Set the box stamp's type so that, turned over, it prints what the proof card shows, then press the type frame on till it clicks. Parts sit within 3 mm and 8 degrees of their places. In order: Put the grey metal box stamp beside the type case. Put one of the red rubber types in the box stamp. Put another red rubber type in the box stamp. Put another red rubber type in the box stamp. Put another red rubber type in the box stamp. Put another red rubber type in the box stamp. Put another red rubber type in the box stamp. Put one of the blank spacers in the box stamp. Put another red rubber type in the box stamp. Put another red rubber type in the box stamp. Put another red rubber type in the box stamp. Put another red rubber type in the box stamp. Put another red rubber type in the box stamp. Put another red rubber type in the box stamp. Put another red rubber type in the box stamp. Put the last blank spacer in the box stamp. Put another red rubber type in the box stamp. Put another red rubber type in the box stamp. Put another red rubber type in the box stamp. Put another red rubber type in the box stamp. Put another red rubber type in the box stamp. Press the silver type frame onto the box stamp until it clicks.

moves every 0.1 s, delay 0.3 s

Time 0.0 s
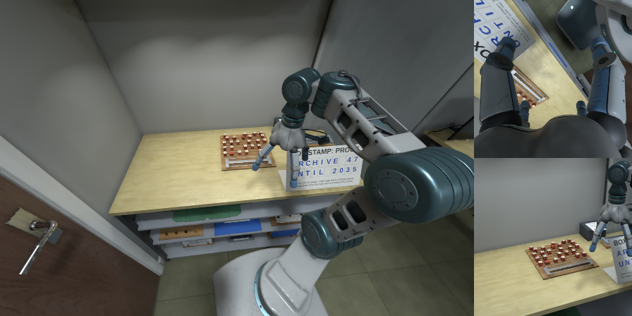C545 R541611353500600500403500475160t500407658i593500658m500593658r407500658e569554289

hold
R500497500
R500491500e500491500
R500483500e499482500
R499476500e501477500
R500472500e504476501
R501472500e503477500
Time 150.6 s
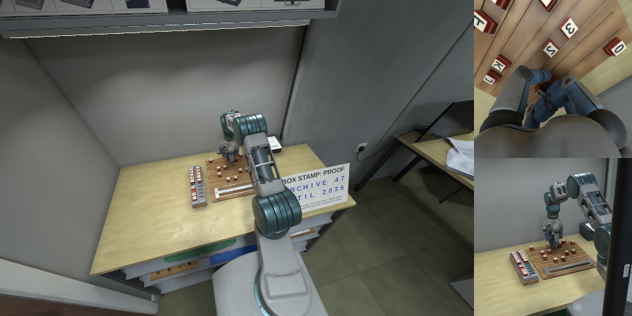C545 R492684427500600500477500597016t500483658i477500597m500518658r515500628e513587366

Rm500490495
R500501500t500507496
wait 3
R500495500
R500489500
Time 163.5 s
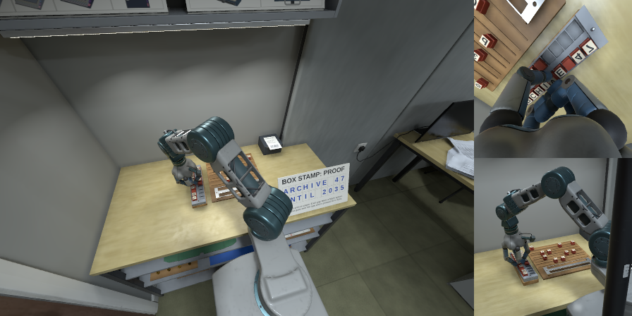C545 R446678379512599504404512474013t500485658i477500597m500517658r515500628e486575339

hold
hold
Rt500494500m500506500
Rt500491500m500507500
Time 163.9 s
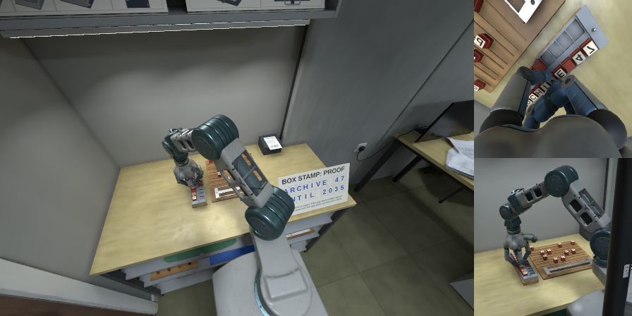C545 R446678379507600502404508474013t500485658i477500597m500517658r515500628e489574340

Rt500488499m500507499
Rt500496500m500504500
Rt500501500m500500501
Rt500507502m500498501
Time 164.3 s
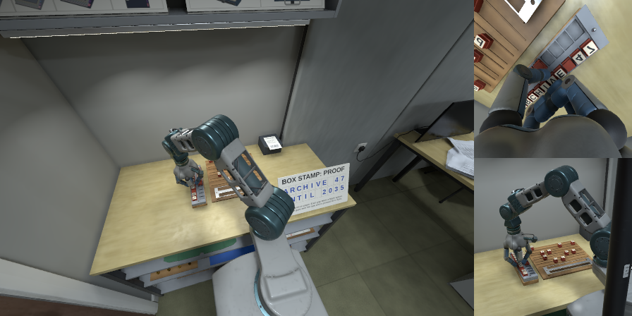C545 R446678379507600502404508474024t500478657i477500597m500522658r515500628e489574340

Rt500510501m500498500
Rt500505501
Rt500500499
R499500500t500496498
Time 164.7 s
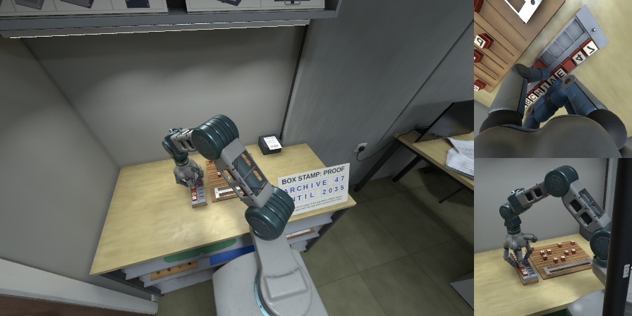C545 R446678379507600502404508474024t500480658i477500597m500523658r515500628e489574340

Rt500494497
Rt500497499
Rt500500501
R500497500
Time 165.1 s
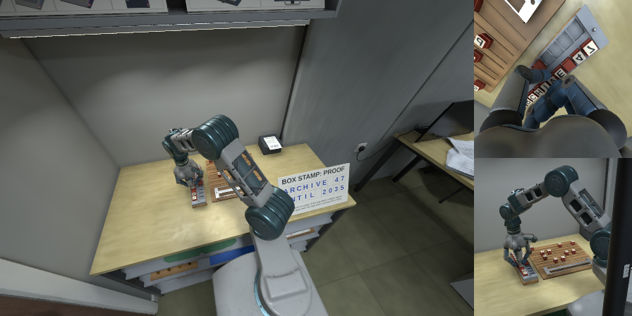C545 R446678379507600502404508474022t500481657i477500597m500522658r515500628e489574340

R500493500
R501491501500501500500
R503491503500503500500
R510493508500510500500
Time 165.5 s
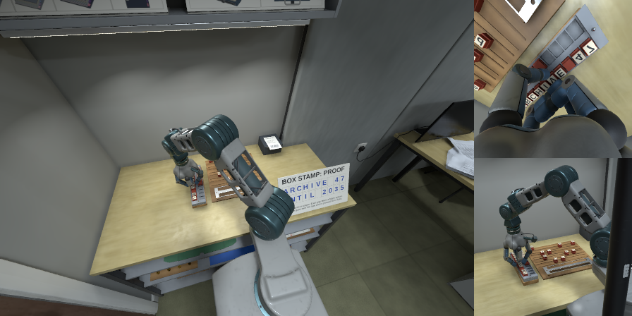C545 R446677379507600502404508474023t500479657i477500597m500522658r515500628e489574340

R518497516501521501500
R529500525502533502500
R538500534502543503500
R545499539502550503500
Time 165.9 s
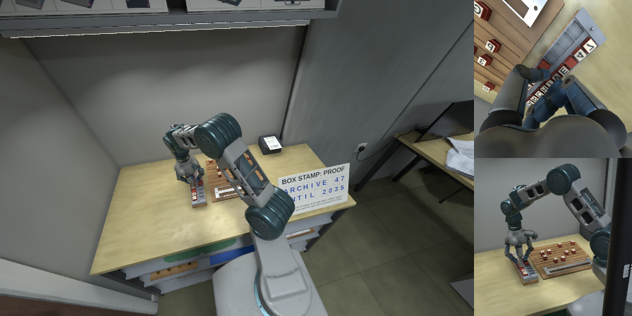C545 R449674382507600502402508484023t500480657i477500597m500522658r515500628e491573340

R547500541502554503500
R546500540501553503500
R544500539501551503500
R538501533501544503500
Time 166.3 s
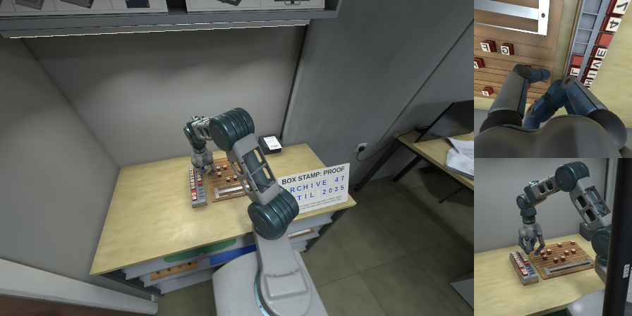C545 R465674396504600501412503547023t500480657i477500597m500522658r515500628e499572346

R529504524500533502500
R518507515500521501500
R509510508500510500500
R503509503501504500500
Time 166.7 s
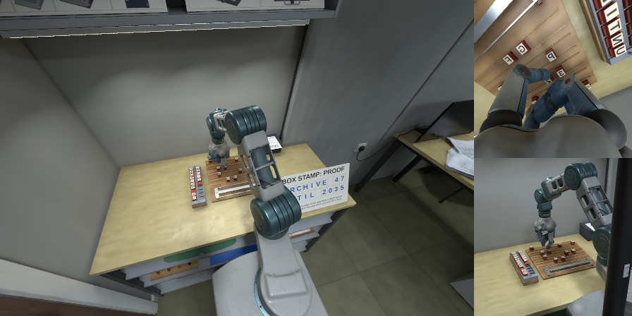C545 R482674411501600500462500593023t500480657i477500597m500522658r515500628e508574354

hold
hold
hold
R500506500500500500500
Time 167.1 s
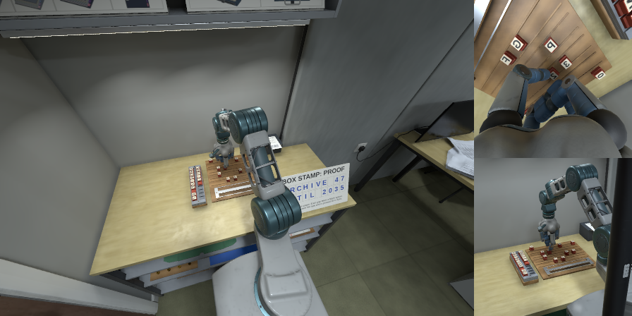C545 R485678414500600500476500597023t500480657i477500597m500522658r515500628e511576357

R500512500500501500500
R500514500
R499511500
R500506500
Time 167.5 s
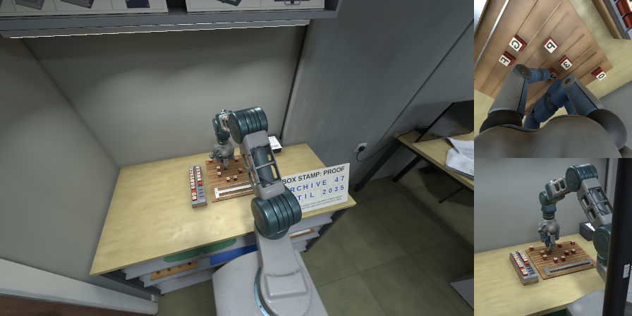C545 R485680414500600500476500597023t500480657i477500597m500522658r515500628e510576358

hold
hold
hold
Rt500505500m500494500
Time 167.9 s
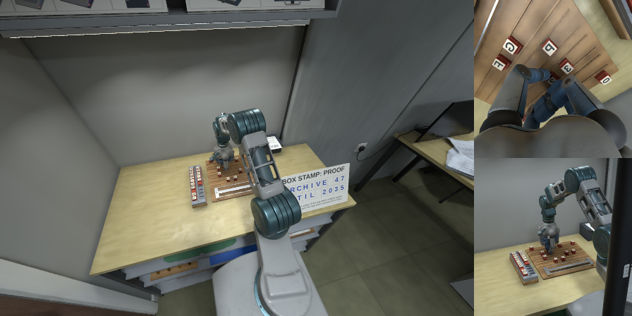C545 R485683414500600500477500597023t500480657i477500597m500522658r515500628e510578359

hold
hold
hold
Rt500502499m500496498
Rt500503499m500494498
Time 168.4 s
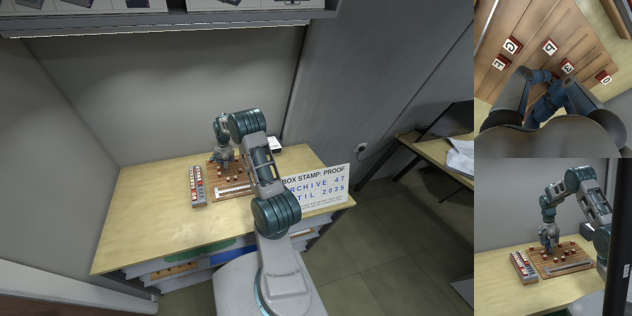C545 R485683414500600500477500597016t500483658i477500597m500518658r515500628e510578359

Rt500504498m500493496
Rt500505498m500492497
Rm500491496
Rt500506497
hold
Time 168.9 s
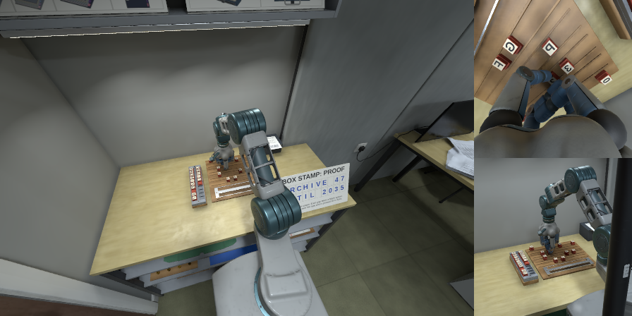C545 R485683414500600500477500597014t500484658i477500597m500516658r515500628e510578359

hold
R500495500e504500500
R500489500
R500481499500501500500
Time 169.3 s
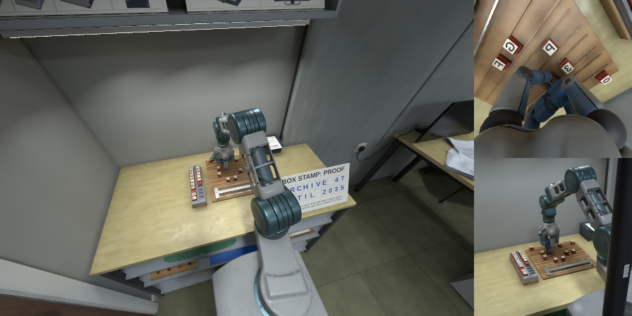C545 R485683414500600500477500597013t500484657i477500597m500516658r515500628e510578359

R498476498499503500500
R493478492499509501500
R489483485499518502500
R481490474499530502500
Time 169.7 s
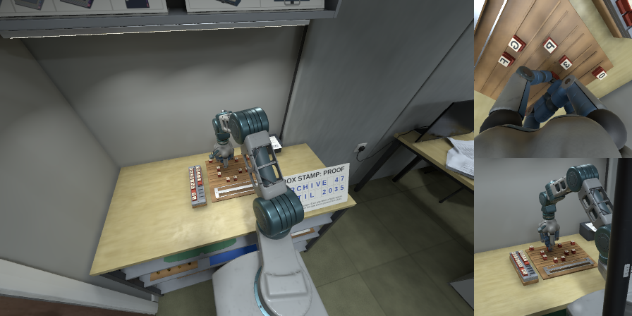C545 R485678414500600500478500598013t500484657i477500597m500516658r515500628e511577358

R473496465498540502500
R468499459497547503500
R467500457496551504500
R468500457495552503500
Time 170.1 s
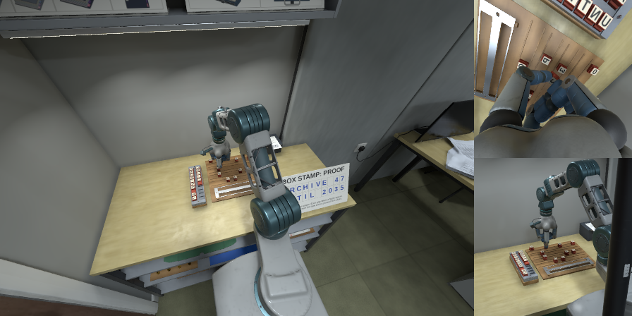C545 R479672406497600500511501599013t500484657i477500597m500516658r515500628e510571352

R468500457494550503500
R472500463495543503500
R478500471496534502500
R486501482496522501500
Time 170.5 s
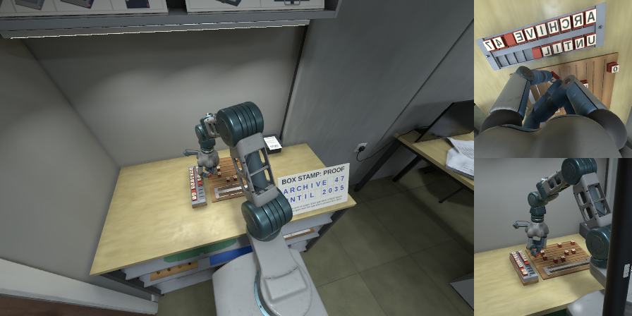C545 R465672388492600498574507567013t500484657i477500597m500516658r515500628e504565342

R492503490497512501500
hold
R500501499500501500500
hold
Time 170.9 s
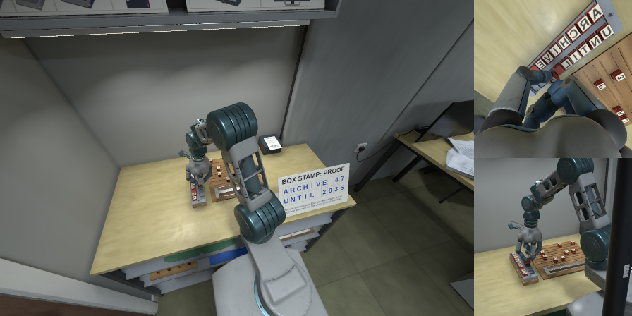C545 R457672377488599497595512529013t500484657i477500597m500516658r515500628e500562336

hold
R501505500500500499500
R502510500501500498500
R502512501
R502509501
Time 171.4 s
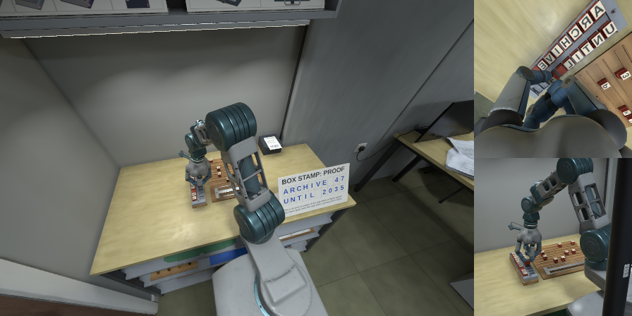C545 R456673377488599497596512526013t500484657i477500597m500516658r515500628e499563335

R502506501
R501504500
Rt500501500m500500499
Rm500501500
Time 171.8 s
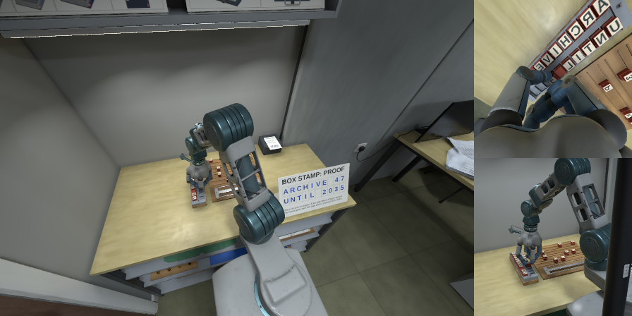C545 R457677377490599497596510527013t500484657i477500597m500516658r515500628e497564337

Rt500503500
Rt500504499
Rt500505498m500498500
Rt500495498m500507500
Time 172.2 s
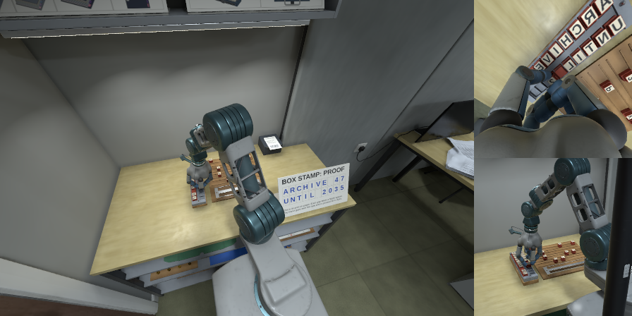C545 R457678377490599498596511527015t500483658i477500597m500517657r515500628e497564337

Rt500490498
Rt500488499m500507500
Rt500495501m500502500
Rt500501503m500499500
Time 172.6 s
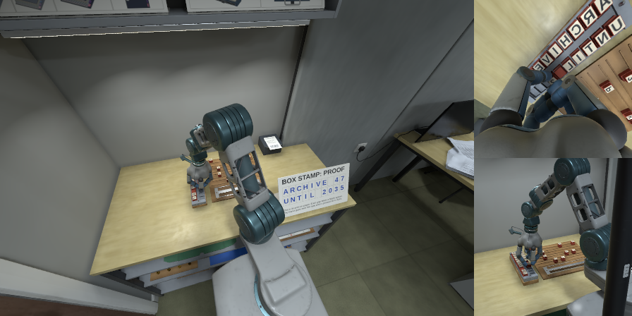C545 R457678377490599497596511527016t500484657i477500597m500519658r515500628e497564337

Rt500508503
Rt500510502m500498500
hold
Rt500502499
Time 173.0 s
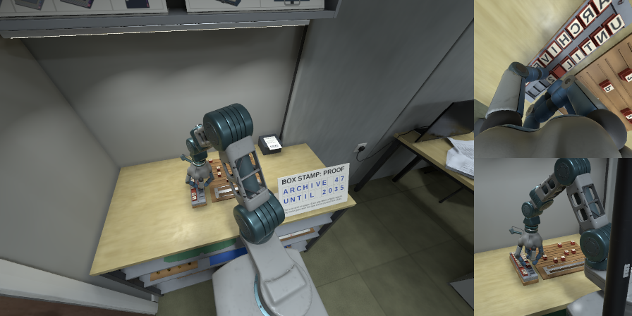C545 R457678377490599497596511526028t500476657i477500597m500524658r515500628e497564337

Rt500498497
Rt500490498
Rt500490498
Rt500494499
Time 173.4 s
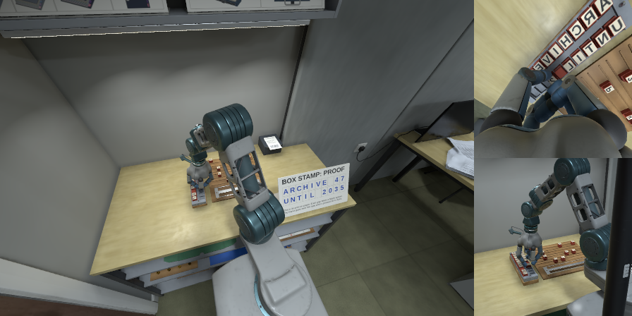C545 R457678377490599497596511527020t500483660i477500597m500522658r515500628e497564337

Rt500499501
Rt500504502
Rt500508503
R500496500t500510502
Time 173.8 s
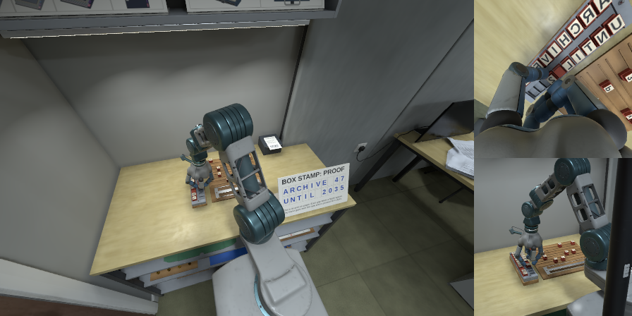C545 R457678377490599497596511526027t500475656i477500597m500522658r515500628e497564337

R500491501t500504501
R501490504t500500498
R501492509500500499500t500496498
R503496523500499498500
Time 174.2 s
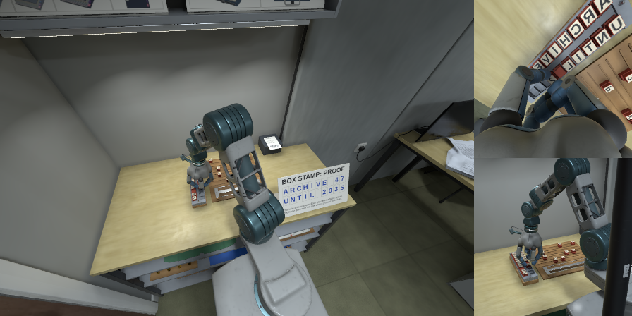C545 R457677377490599497596511527021t500482659i477500597m500522658r515500628e497564337

R504499539501498498500t500497500
R507500558501497497500
R508500570501496496500
R508500573501496496500
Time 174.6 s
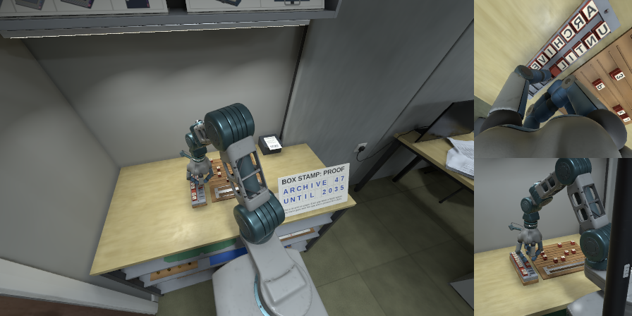C545 R458674382491600498596509527022t500481657i477500597m500522658r515500628e498564338

R508501569502497496500
R506503556502497497500
R504506542502498498500
R502509524
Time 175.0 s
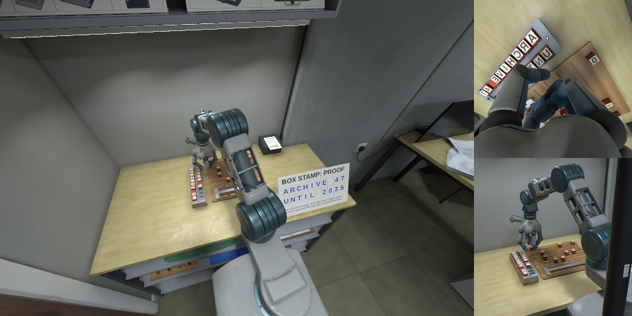C545 R461674408497600498595504532023t500480658i477500597m500522658r515500628e496577353

R500510511
R499506503
R499502501
hold
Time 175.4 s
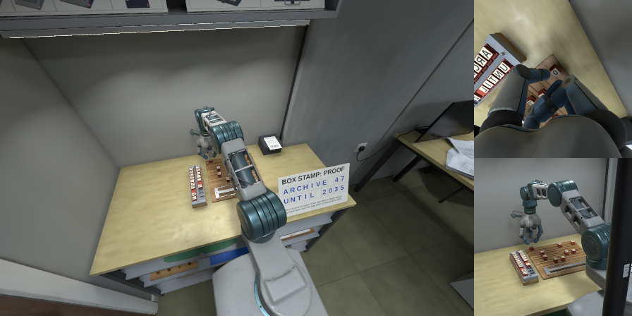C545 R463676426500600499594500535023t500480658i477500597m500522658r515500628e494594364

hold
R499506500501501500500
R499512500500502500500
R499514500500502500500
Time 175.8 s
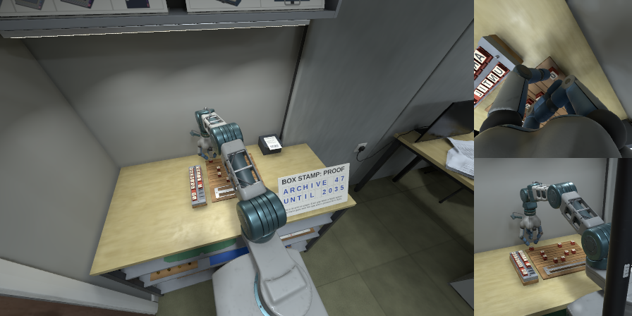C545 R463678427500600500594500535023t500480658i477500597m500522658r515500628e493595365

R500511501
hold
R501502500
hold
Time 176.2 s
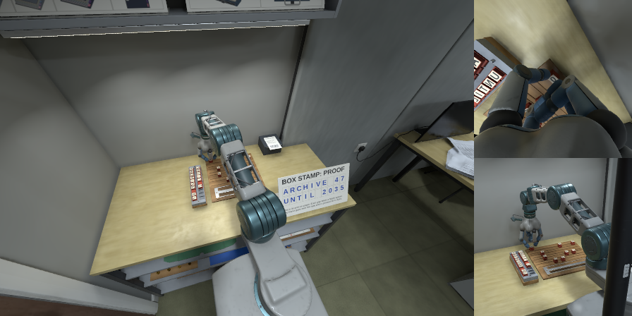C545 R463682427500600500594500533023t500480658i477500597m500522658r515500628e493597365

R500500500
hold
hold
Rt500504500m500494500
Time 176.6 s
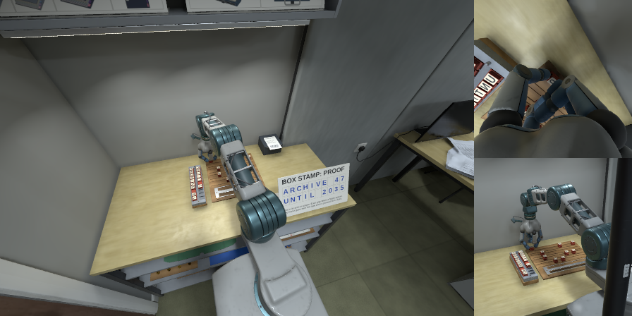C545 R463684428500600500595500533023t500480658i477500597m500522658r515500628e493597365

hold
hold
hold
Rt500503499m500496498
Rt500504498m500494497
